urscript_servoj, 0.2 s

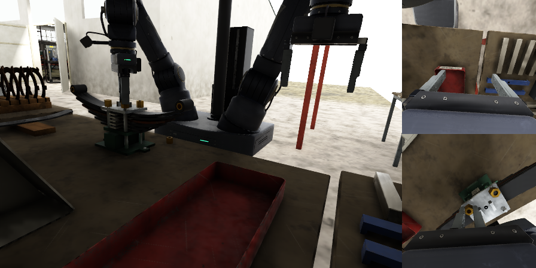R joints -13 33 22 91 -30 72 -104, 449 -50 154, 0 -1 -100, -51 -86 1, 18. L joints 11 4 -10 88 -18 80 -19, 377 423 234, 0 0 -100, 0 100 0, 110. Torso joints 443. Base. Camera 914 484 258, -82 -49 -28, -53 85 5
servoj([-0.2249, 0.5737, 0.3758, 1.5948, -0.5292, 1.2563, -1.8174]) # right
rq_move(212) # right
servoj([0.1946, 0.0731, -0.1758, 1.5431, -0.3166, 1.4049, -0.3354]) # left
rq_move(0) # left
set_torso([0.443])
set_base([0.000, 0.000, 0.0000])

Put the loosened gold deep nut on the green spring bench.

servoj([-0.1533, 0.5895, 0.4840, 1.5933, -0.5803, 1.2819, -2.2803]) # right
rq_move(226) # right
servoj([0.1947, 0.0723, -0.1759, 1.5444, -0.3168, 1.4041, -0.3355]) # left
set_base([0.000, 0.000, -0.0001])
